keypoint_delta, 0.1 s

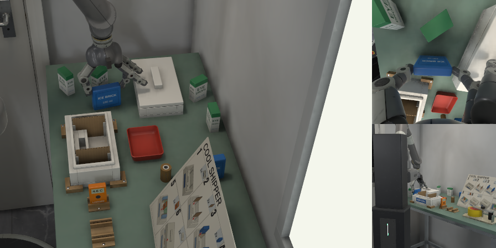R -200 1309 1542, 2 100 1, 93 -2 36, 89, tips 0 -60 175, 30 121 160, 0 52 178, -30 118 163. Base. Camera 1394, 3 69 72, 100 -4 0

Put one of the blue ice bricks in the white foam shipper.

R500496500515500506485501495t500518500i500492506m500475497r500493505 B500500500
